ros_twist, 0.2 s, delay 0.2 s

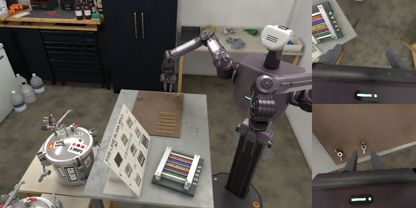R 26 -670 69, 0 0 -100, 31 -95 0, 32. L 511 122 404, 0 0 -100, 0 100 0, 110. Base. Camera 1259 277 1162, -59 -51 -62, -65 76 -1

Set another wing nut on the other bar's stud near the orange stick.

right_twist: {linear: {x: 0.005, y: 0.004, z: 0.000}, angular: {x: 0.00, y: 0.00, z: 0.00}}
right_gripper: {position: 0.032}
left_twist: {linear: {x: 0.000, y: 0.000, z: 0.000}, angular: {x: 0.00, y: 0.00, z: 0.00}}
left_gripper: {position: 0.110}
cmd_vel: {linear: {x: 0.000, y: 0.000}, angular: {z: 0.00}}
